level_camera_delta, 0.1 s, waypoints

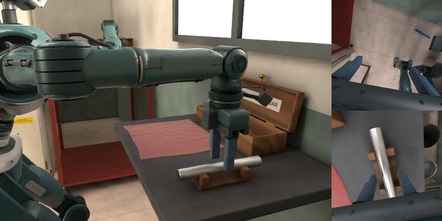R 120 275 550, -1 100 -1, 33 0 -94, 48. L -271 205 1387, 0 100 0, 39 0 -92, 110. Base. Camera 328, 0 29 96, 100 1 0

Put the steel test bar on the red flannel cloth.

R500519499501499499494 L500500500 B500500500
